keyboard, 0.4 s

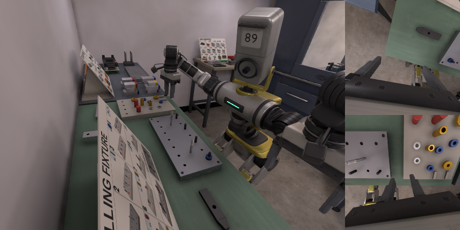R 3 347 821, 0 100 0, -59 0 81, 38. L 285 294 245, 0 100 0, -47 0 88, 110. Base. Camera 449, 3 50 87, 100 -6 0

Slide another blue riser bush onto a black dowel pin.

R> a36 f13 w78 q5
